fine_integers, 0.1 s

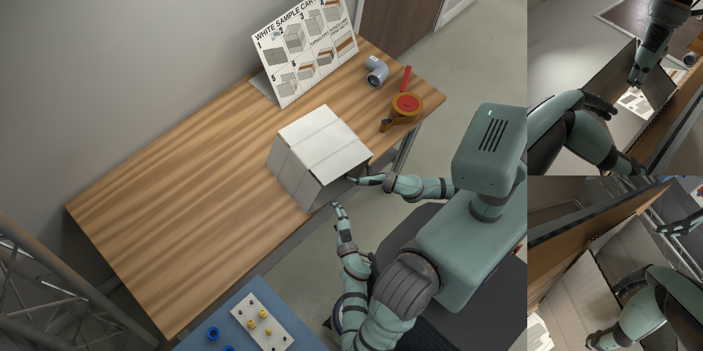R 430 -91 76, 98 -21 -1, 21 98 0, 62, tips 13 2 105, 18 77 105, 4 77 105. L 353 64 24, 76 -33 -56, -46 33 -82, 73, tips 13 4 104, 18 -81 106, 3 -82 106. Base. Camera 6 628 1419, 38 -31 -87, -68 -74 -4
42951,-9079,7590,1686,15732,-1631,6219,1319,196,10454,1779,7655,10519,378,7695,10537,35250,6389,2438,-11827,20512,-10121,7295,1289,390,10449,1759,-8106,10574,337,-8224,10560,0,0,0

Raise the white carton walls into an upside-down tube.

42627,-9345,7530,1935,15720,-1877,6246,1326,132,10498,1777,7677,10517,380,7717,10538,35431,7020,2968,-10242,20325,-9342,6756,1278,109,10437,1759,-8029,10509,336,-8042,10461,-4,-4,0
